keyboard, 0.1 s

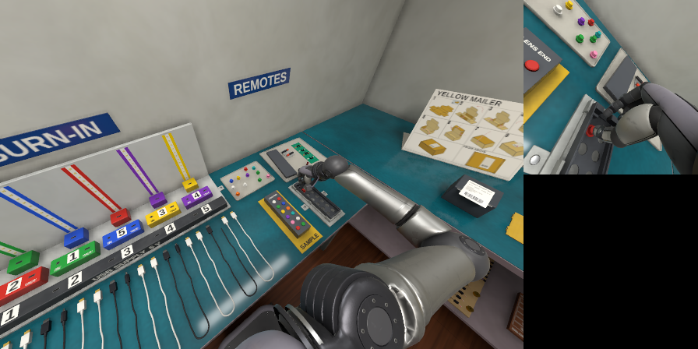R 163 535 447, 0 100 0, -43 0 90, 9, tips 12 24 105, 13 54 105, 6 37 59, -8 34 53. Base. Head -36 47. Camera 591, 0 73 68, 100 0 0

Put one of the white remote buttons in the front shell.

> a21 r2 w4 q2 x1 middle 0 0 1 ring 0 0 1
